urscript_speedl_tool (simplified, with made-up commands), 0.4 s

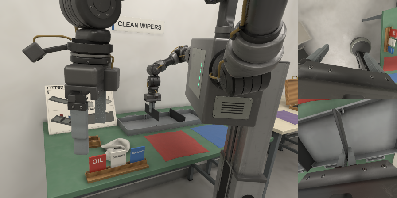R 50 480 1342, 0 100 0, -89 0 -46, 6. L -92 164 337, 0 100 0, 1 0 100, 110. Base. Camera 583, 2 28 96, 100 -6 0

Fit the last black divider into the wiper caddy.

right: speedl(in_tool([0.034, 0.008, 0.019, 0.00, 0.18, 0.00]), a=5)
right: rq_move(255)
left: speedl(in_tool([0.000, 0.000, 0.000, 0.00, 0.00, 0.00]), a=5)
left: rq_move(0)
set_base([0.000, 0.000, 0.000])
